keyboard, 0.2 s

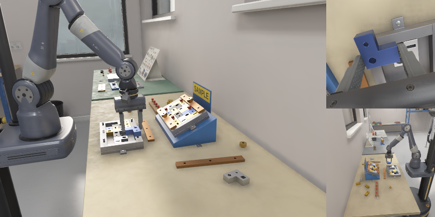R -131 364 863, 1 100 -1, -96 0 -29, 55. Base. Camera 457, -1 32 95, 100 3 0

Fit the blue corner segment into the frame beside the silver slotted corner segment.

> a22 f5 w43 e1 x10
